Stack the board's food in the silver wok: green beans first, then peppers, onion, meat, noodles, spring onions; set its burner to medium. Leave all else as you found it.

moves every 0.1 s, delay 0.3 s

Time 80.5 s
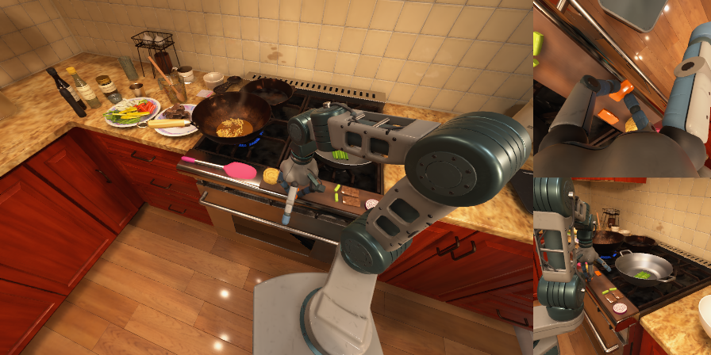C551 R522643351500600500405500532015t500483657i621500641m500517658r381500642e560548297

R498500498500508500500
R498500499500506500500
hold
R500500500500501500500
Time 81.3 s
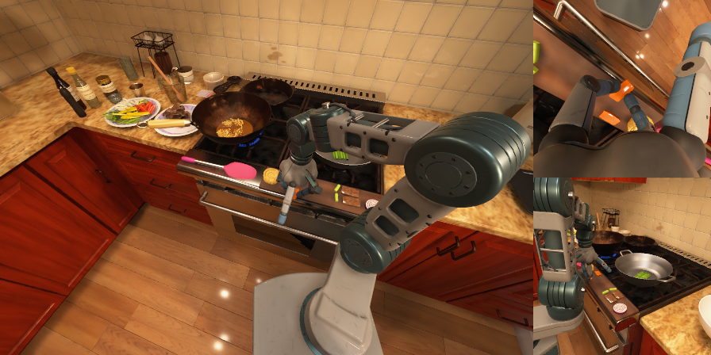C551 R521643351500600500408500540015t500483657i621500641m500517658r381500642e560548297

Rt500498500m500502500
Rt500495500m500504500
Rt500492500i501500499m500506500r499500499
Rt500494500i502500498r497500497
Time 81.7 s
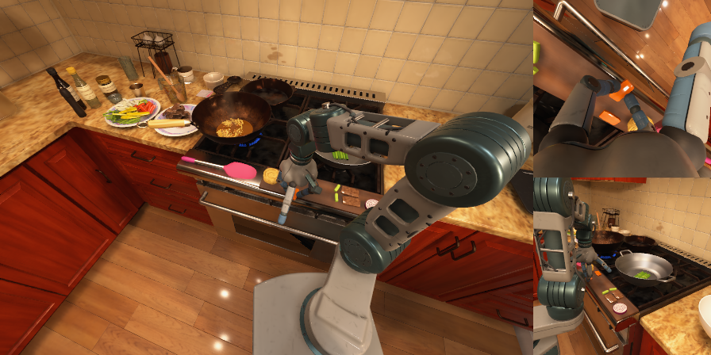C551 R521643351500600500408500540016t500483658i621500641m500518658r381500642e560548297

Rr496500497
Ri502500498
R499500499500498500500
R498500495500495500500r499500499
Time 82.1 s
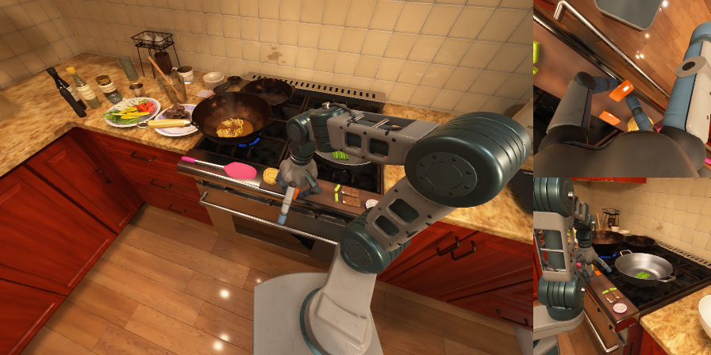C551 R521643351500600500408500540029t500476658i622500640m500524658r380500641e560548297

R497501493500494500500i501500499r499500499
R497503494500495500500
R498504496
hold
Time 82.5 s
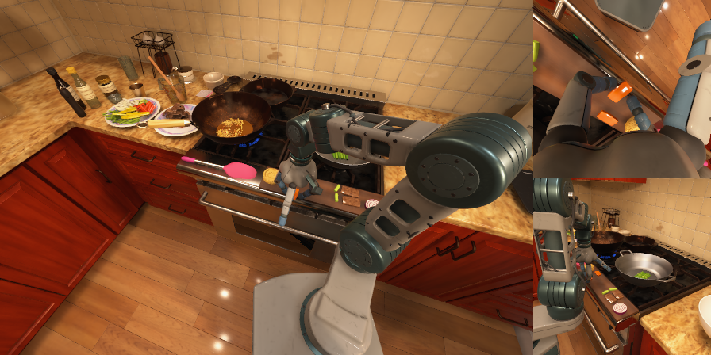C551 R520643349500600500407500536030t500475658i624500639m500524658r377500639e560548296

Rm500501500
hold
hold
hold
